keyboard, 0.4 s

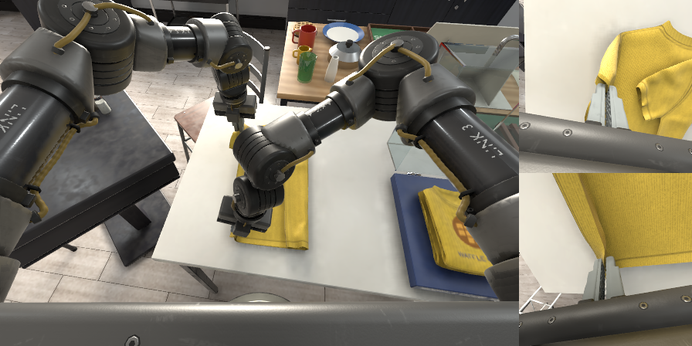R -57 576 221, -26 96 4, 95 27 -14, 5. L -63 528 525, 2 99 12, 99 -1 -14, 4. Base. Head 0 56. Camera 618, 0 83 56, 100 0 0

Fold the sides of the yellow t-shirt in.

R> d14 r5 s2 i1 j6 x1 L> d36 r10 s6 i3
